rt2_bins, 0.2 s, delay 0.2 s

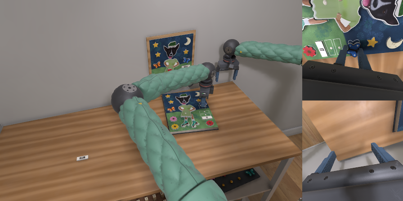R 949 -295 83, 0 0 -100, 20 98 0, 99. L 826 -84 49, 0 0 -100, 85 -52 0, 29. Base. Camera 5 417 835, 76 -19 -63, -29 -96 -7

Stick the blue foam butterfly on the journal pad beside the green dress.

0 128 128 128 128 128 128 26 128 129 128 128 128 128 199 128 128 128
